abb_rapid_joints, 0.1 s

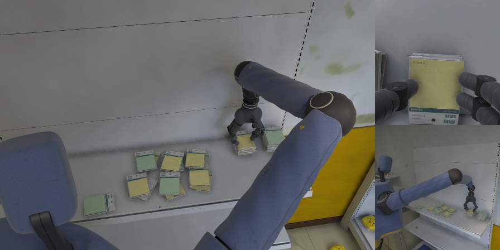R joints 115 24 -127 82 -67 26 26, 905 -200 69, 0 0 -100, -50 87 0, 52, tips 0 -37 176, 15 37 178, -15 37 178. Torso joints 879. Base. Camera -138 -337 1082, 69 27 -67, 35 -94 -1
MoveAbsJ [115.3,24.1,-126.9,81.8,-67.3,26.1,25.6], vmax, fine, tool0;
g_MoveTo 52.1;
Set_thumb [0.0,-37.3,176.2];
Set_index [15.2,37.4,177.7];
Set_middle [-15.2,37.2,178.0];
Set_torso [878.6];
Set_base [0.0,0.0,0.0];

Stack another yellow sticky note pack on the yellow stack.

MoveAbsJ [115.5,24.2,-126.9,81.9,-67.4,26.1,25.5], vmax, fine, tool0;
g_MoveTo 50.8;
Set_thumb [0.0,-38.3,176.2];
Set_index [15.2,38.4,177.7];
Set_middle [-15.2,38.2,177.9];
